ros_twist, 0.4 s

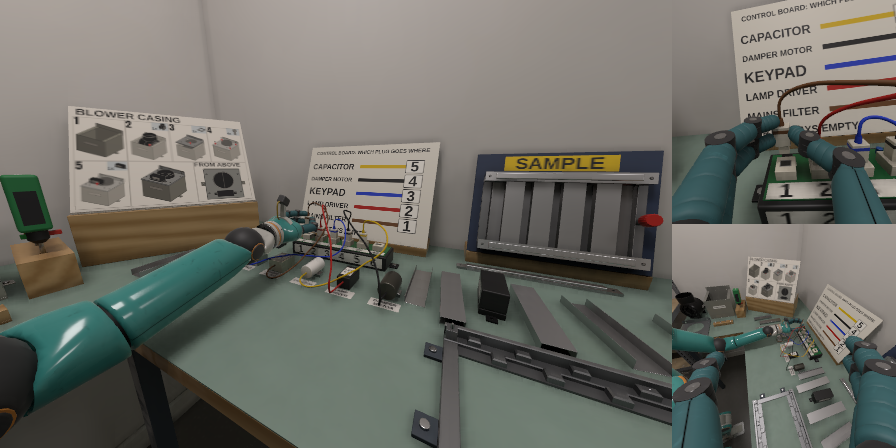R 422 -105 486, 28 86 -43, 96 -28 7, 126, tips 0 -75 146, 12 74 147, -12 74 147. L 708 384 98, 100 5 1, 5 -98 -18, 10, tips 0 12 145, 12 -13 147, -12 -16 147. Base. Head 26 14. Camera 192 41 240, 87 43 -25, 44 -90 0

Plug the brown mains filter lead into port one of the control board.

right_twist: {linear: {x: 0.000, y: 0.000, z: 0.000}, angular: {x: 0.00, y: 0.00, z: 0.00}}
right_gripper: {position: 0.126}
right_thumb: {thumb_x: 0.000, thumb_y: 0.000, thumb_z: 0.000}
right_index: {index_x: 0.000, index_y: 0.000, index_z: 0.000}
right_middle: {middle_x: 0.000, middle_y: 0.000, middle_z: 0.000}
left_twist: {linear: {x: 0.002, y: 0.002, z: -0.035}, angular: {x: -0.01, y: 0.02, z: 0.02}}
left_gripper: {position: 0.000}
left_thumb: {thumb_x: 0.000, thumb_y: 0.000, thumb_z: 0.000}
left_index: {index_x: 0.000, index_y: 0.000, index_z: 0.000}
left_middle: {middle_x: 0.000, middle_y: 0.000, middle_z: 0.000}
cmd_vel: {linear: {x: 0.000, y: 0.000}, angular: {z: 0.000}}
head: {pan: 0.00, tilt: 0.00}
